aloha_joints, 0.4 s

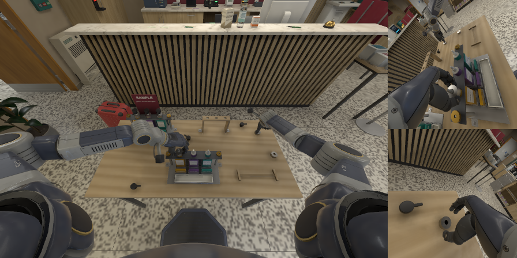R joints 44 66 -99 46 39 -49 73, 632 -433 45, 0 1 -100, 71 -71 0, 54, tips 15 12 124, 24 81 125, 6 81 125, -10 40 66, -21 39 59. L joints 50 78 -109 110 73 -40 -2, 404 71 156, 0 1 -100, -42 91 1, 26, tips 17 -27 124, 24 -67 125, 5 -69 125, -10 -40 59, -21 -40 54. Torso joints 645. Base. Head 0 52. Camera 109 -1 719, 61 0 -79, 0 -100 0
[0.881, 1.356, -1.904, 1.913, 1.271, -0.701, -0.043, 0.27, 0.017, -0.027, 0.124, 0.024, -0.067, 0.125, 0.005, -0.069, 0.125, -0.010, -0.040, 0.059, -0.021, -0.040, 0.054, 0.772, 1.147, -1.726, 0.809, 0.683, -0.852, 1.269, 0.56, 0.015, 0.012, 0.124, 0.024, 0.081, 0.125, 0.006, 0.081, 0.125, -0.010, 0.040, 0.066, -0.021, 0.039, 0.059, 0.645, 0.000, 0.000, 0.000, 0.001, 0.907]

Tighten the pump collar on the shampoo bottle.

[0.783, 1.282, -1.755, 1.650, 1.800, -1.010, -1.008, 0.12, 0.016, -0.052, 0.116, 0.022, -0.055, 0.122, 0.005, -0.055, 0.120, -0.010, -0.041, 0.057, -0.021, -0.041, 0.052, 0.768, 1.145, -1.726, 0.801, 0.684, -0.848, 1.268, 0.56, 0.015, 0.012, 0.124, 0.024, 0.081, 0.125, 0.006, 0.081, 0.125, -0.010, 0.040, 0.065, -0.022, 0.039, 0.059, 0.646, 0.000, 0.000, 0.000, 0.001, 0.907]
